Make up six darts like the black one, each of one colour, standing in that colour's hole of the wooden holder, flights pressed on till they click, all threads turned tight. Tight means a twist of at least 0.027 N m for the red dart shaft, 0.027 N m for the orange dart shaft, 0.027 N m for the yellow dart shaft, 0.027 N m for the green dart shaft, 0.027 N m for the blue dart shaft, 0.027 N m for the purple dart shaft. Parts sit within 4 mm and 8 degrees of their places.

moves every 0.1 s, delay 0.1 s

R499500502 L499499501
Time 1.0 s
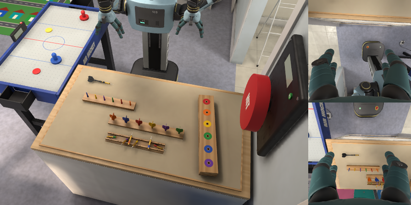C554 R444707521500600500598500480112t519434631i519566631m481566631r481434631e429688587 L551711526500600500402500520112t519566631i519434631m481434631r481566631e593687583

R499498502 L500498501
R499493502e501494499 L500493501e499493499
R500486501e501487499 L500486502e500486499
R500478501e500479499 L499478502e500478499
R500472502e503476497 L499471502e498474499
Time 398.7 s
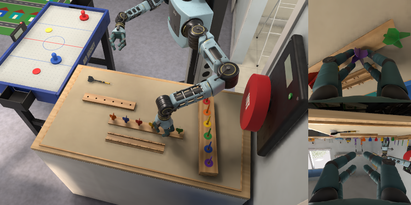C554 R446752544492519402600500492015t518484631i519516631m481516631r481484631e501748655 L513770408500600500571500430019t518517631i519483631m481483631r481517631e583698437

Lt500494500i500505500m500506500r500495500
Lt500494500i500505500m500506500r500495500
Lt500494500i500505500m500506500r500495500
Lt500500499i500500499m500506500r500495500
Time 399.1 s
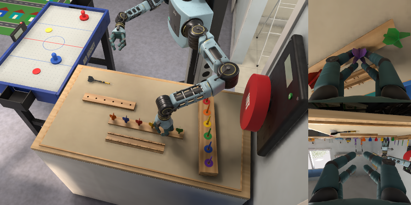C554 R446752544492519402600500492015t518484631i519516631m481516631r481484631e501748655 L513770408500600500571500430006t518510632i519488632m481490631r481511631e583698437

Li500500499r500495500
Lt500490495i500514494m500511494r500490495
Lt500476488i500533481m500529480r500471481
Lt500467478i500545464m500541462r500459463
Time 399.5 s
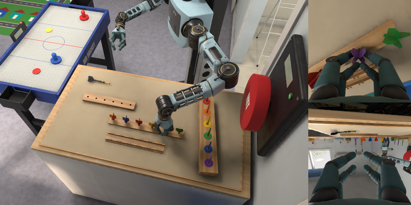C554 R446752544492519402600500492015t518484631i519516631m481516631r481484631e501748655 L513770408500600500571500430003t518508631i519489631m481495631r481507631e583698437

Lt500467476i500547458m500542457r500458458
L500499501r500458459
hold
L500496501
L501489501
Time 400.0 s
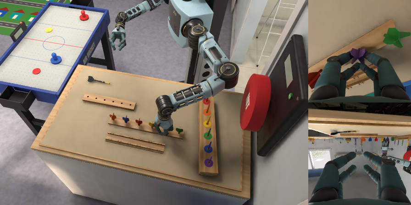C554 R446752544492519402600500492015t518484631i519516631m481516631r481484631e501748655 L513770408500600500571500430000t518506630i519490631m481496630r481505630e583699436

L502485499500497500500
L503485496500492500500
L507487489500480500500
L512487481500466500500
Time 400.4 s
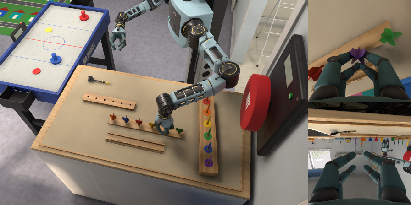C554 R446752544492519402600500492015t518484631i519516631m481516631r481484631e501748655 L514766407500600500575500434000t518506630i519490631m481496630r481505630e583698437

L518486474500451500500
L524486471500441500500e506501502
L527486471500436500500e507502502
L529486473499434500500e509502504
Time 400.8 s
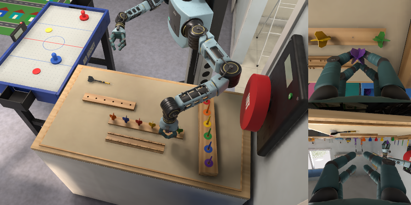C554 R446752544492519402600500492015t518484631i519516631m481516631r481484631e501748655 L520761398500600500599500485000t518506630i519490631m481496630r481505630e585698437

L529486476499433500500e508501504
L529486479499432500500
L529486481499432500500
L528486483500432500500
